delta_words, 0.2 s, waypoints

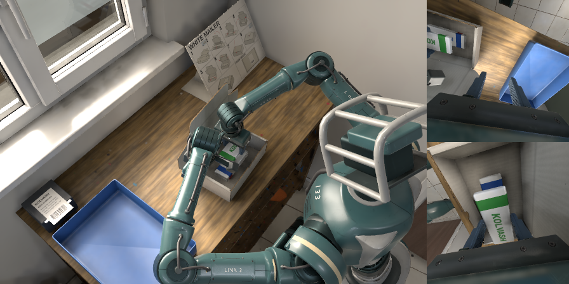R 69 1074 760, 10 98 15, -83 0 56, 54. L -50 958 569, -16 98 9, -52 -1 -85, 50. Base. Camera 1185, 0 81 59, 100 0 0

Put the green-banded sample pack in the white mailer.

R left 7 near 11 tipaway 0 close 3 L right 0 B499500500
